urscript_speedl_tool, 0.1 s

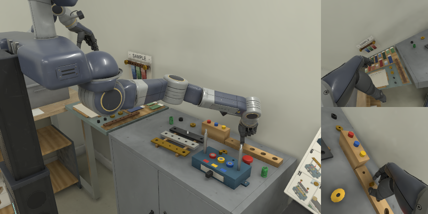R 347 612 1015, 0 100 0, 30 0 96, 14, tips 15 26 124, 15 67 125, 7 43 74, -10 40 66, -21 39 59. L -351 252 1256, 0 100 -1, -54 0 -84, 96, tips 15 12 123, 21 -106 124, 4 -106 125, -13 -107 122, -28 -104 102. Base. Camera 1555, -1 40 92, 100 2 0

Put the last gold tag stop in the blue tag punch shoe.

speedl(in_tool([0.000, 0.001, 0.013, 0.00, 0.00, 0.00]), a=5) # right
rq_move(217) # right
set_thumb([0.000, 0.000, 0.000]) # right
set_index([0.000, 0.000, 0.000]) # right
set_middle([0.000, 0.000, 0.000]) # right
set_ring([0.000, 0.000, 0.000]) # right
set_little([0.000, 0.000, 0.000]) # right
speedl(in_tool([0.000, 0.000, 0.000, 0.00, 0.00, 0.00]), a=5) # left
rq_move(0) # left
set_thumb([0.000, 0.000, 0.000]) # left
set_index([0.000, 0.000, 0.000]) # left
set_middle([0.000, 0.000, 0.000]) # left
set_ring([0.000, 0.000, 0.000]) # left
set_little([0.000, 0.000, 0.000]) # left
set_base([0.000, 0.000, 0.00])
